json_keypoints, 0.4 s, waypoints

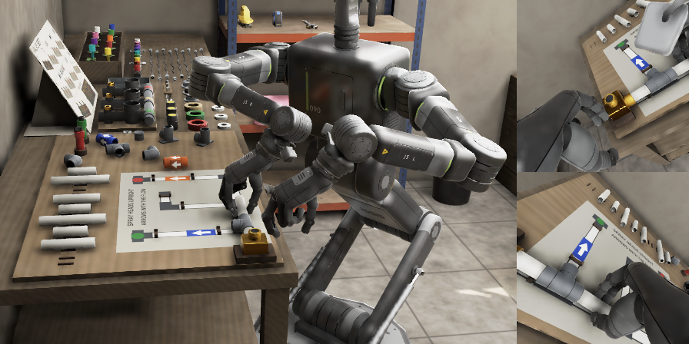R 492 70 892, -4 -4 -100, 75 -67 0, 16, tips 15 30 124, 24 61 125, 6 61 125, -10 43 56, -22 42 51. L 567 272 943, -4 -6 -100, -79 61 0, 44, tips 15 -17 124, 23 -77 126, 7 -76 125, -10 -40 66, -21 -39 60. Base. Camera 1534 1038 1571, -69 -61 -38, -67 74 2
{"right": {"points": [496.0, 74.0, 1012.2, 478.4, 81.6, 892.4, 505.1, 57.8, 892.3], "thumb": [15.2, 30.3, 124.4], "index": [23.9, 61.0, 125.3], "middle": [5.9, 61.3, 124.7], "ring": [-10.2, 43.2, 56.2], "little": [-22.3, 42.0, 50.8]}, "left": {"points": [571.8, 278.3, 1062.7, 541.4, 291.0, 942.9, 592.4, 252.0, 943.1], "thumb": [15.0, -17.1, 124.3], "index": [23.3, -76.5, 125.5], "middle": [6.7, -76.0, 125.1], "ring": [-9.8, -40.0, 66.3], "little": [-21.2, -39.2, 59.8]}, "base": [0.0, 0.0, 0.000]}

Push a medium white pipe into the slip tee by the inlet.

{"right": {"points": [496.1, 73.9, 1012.1, 475.1, 84.5, 892.3, 508.7, 54.5, 892.2], "thumb": [14.9, 24.7, 124.5], "index": [24.0, 67.0, 125.2], "middle": [5.9, 67.2, 125.0], "ring": [-10.4, 42.9, 56.6], "little": [-21.4, 41.7, 51.0]}, "left": {"points": [571.8, 278.1, 1062.7, 541.5, 290.9, 942.9, 592.4, 252.0, 943.0], "thumb": [15.3, -17.8, 124.4], "index": [23.3, -76.5, 124.8], "middle": [6.7, -76.1, 125.0], "ring": [-9.9, -40.4, 66.2], "little": [-20.5, -38.7, 59.8]}, "base": [0.0, -0.1, 0.000]}
